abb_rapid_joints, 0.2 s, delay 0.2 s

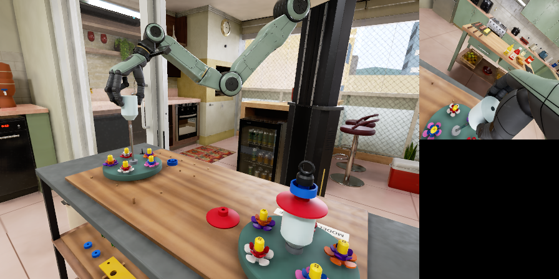R joints 5 35 90 19 -92 -26, 745 29 276, 0 0 -100, 88 47 0, 49, tips 20 22 149, 31 89 150, 8 90 150, -13 51 67. Torso joints 816. Base. Camera 725 826 345, -33 -91 -26, -94 33 3
MoveAbsJ [4.6,35.1,90.0,18.8,-92.4,-26.1], vmax, fine, tool0;
g_MoveTo 48.5;
Set_thumb [19.6,21.8,148.6];
Set_index [30.8,89.2,150.1];
Set_middle [8.2,89.7,149.6];
Set_ring [-13.4,50.8,67.3];
Set_torso [816.4];
Set_base [0.0,0.0,0.0];

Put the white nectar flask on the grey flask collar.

MoveAbsJ [4.7,34.6,88.4,19.2,-90.8,-26.5], vmax, fine, tool0;
g_MoveTo 33.9;
Set_thumb [20.7,37.0,146.4];
Set_index [29.9,82.0,149.0];
Set_middle [8.1,81.6,147.7];
Set_ring [-13.4,50.8,67.2];
